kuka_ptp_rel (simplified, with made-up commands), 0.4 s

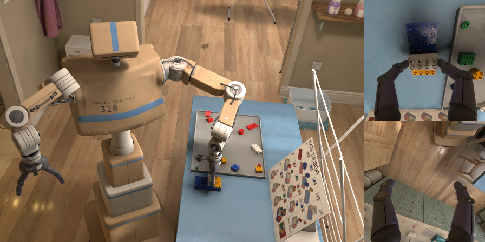R joints 133 -12 115 86 78 42 110, 406 -394 368, 0 0 -100, 0 100 0, 126, tips 0 -74 146, 0 74 147. L joints 80 47 -103 97 -69 -9 110, 367 339 57, 0 -1 -100, -88 47 -1, 56, tips 0 34 145, 0 -39 146. Torso joints 607. Base. Camera 1354 -311 1431, -68 33 -66, 40 92 5

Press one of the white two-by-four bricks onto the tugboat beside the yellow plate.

L: PTP_REL {A1 -0.88, A2 -0.28, A3 -0.18, A4 -1.02, A5 0.90, A6 -0.34, A7 -0.80}
L: GRIP(41.5)
